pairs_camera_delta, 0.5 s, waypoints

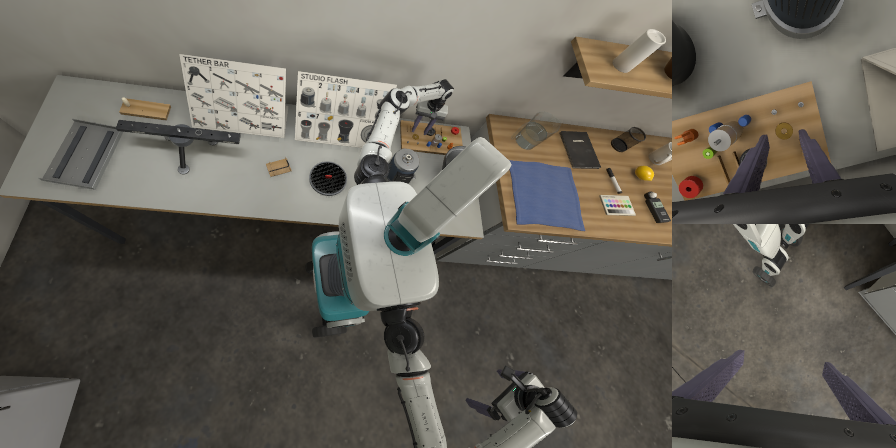R 457 497 911, -12 35 93, 83 -48 29, 128. L 406 -455 1461, -12 35 93, -98 -21 -5, 49. Base. Camera 1218, 12 -35 -93

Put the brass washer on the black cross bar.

R: position x=+0 y=+0 z=+0 | L: position x=-5 y=+14 z=+38 rotation rx=+0.0 ry=+0.0 rz=+0.3
